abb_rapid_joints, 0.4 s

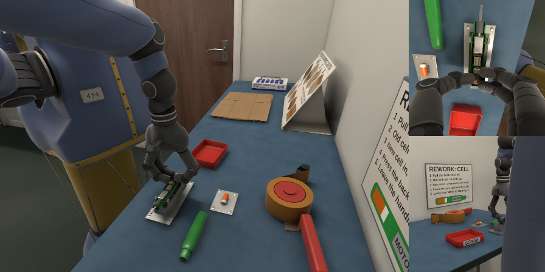R joints 120 25 -110 134 -67 15 -6, 520 -39 54, 0 1 -100, -92 -39 -1, 7, tips 0 -16 159, 15 13 160, -15 13 160. Torso joints 505. Camera 907 -317 444, -60 64 -48, 74 67 -5
MoveAbsJ [120.3,25.3,-109.9,134.0,-66.5,14.9,-5.6], vmax, fine, tool0;
g_MoveTo 6.6;
Set_thumb [0.0,-15.7,158.6];
Set_index [15.2,13.5,159.7];
Set_middle [-15.2,13.4,160.0];
Set_torso [504.6];

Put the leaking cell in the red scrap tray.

MoveAbsJ [121.8,25.5,-109.7,133.8,-66.4,16.6,-5.7], vmax, fine, tool0;
g_MoveTo 0.0;
Set_thumb [0.0,-13.4,157.3];
Set_index [15.2,11.6,158.5];
Set_middle [-15.2,10.4,159.2];
Set_torso [505.9];
